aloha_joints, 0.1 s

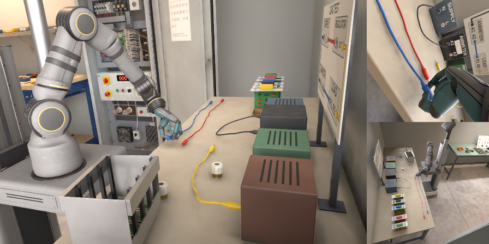R joints -54 21 14 120 -57 61 98, 303 258 19, 0 -40 -92, 100 0 0, 0, tips 15 29 89, 15 48 91, 6 37 54. Torso joints 519. Base. Camera 658 -573 372, -32 90 -31, 95 32 -7
[-0.943, 0.365, 0.237, 2.088, -0.994, 1.068, 1.708, 0.00, 0.015, 0.029, 0.089, 0.015, 0.048, 0.091, 0.006, 0.037, 0.054, 0.519, 0.000, 0.000, 0.000]

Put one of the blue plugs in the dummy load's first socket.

[-0.895, 0.178, 0.267, 2.096, -0.925, 1.057, 1.440, 0.00, 0.017, 0.042, 0.082, 0.019, 0.033, 0.081, 0.006, 0.038, 0.053, 0.519, 0.000, 0.000, 0.000]
